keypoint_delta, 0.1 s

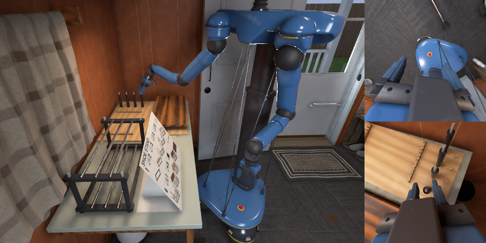R -343 628 1554, -49 82 -30, -52 0 86, 36. L 348 836 802, 0 100 0, -68 0 73, 94. Base. Camera 1549, 0 50 86, 100 1 0

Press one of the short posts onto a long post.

R501500500481500531518500470 L500500500 B500500500
